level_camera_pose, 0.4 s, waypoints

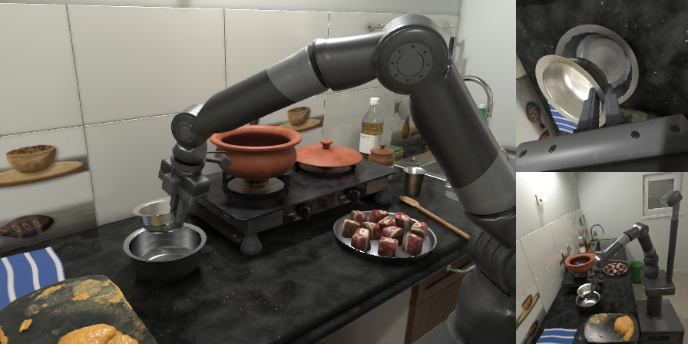R -178 394 832, -25 95 21, 71 32 -62, 10. Camera 551, 0 33 94, 100 0 0
R456598458475595521571532438010

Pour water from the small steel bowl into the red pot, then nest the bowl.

R456598458476595521572532438000
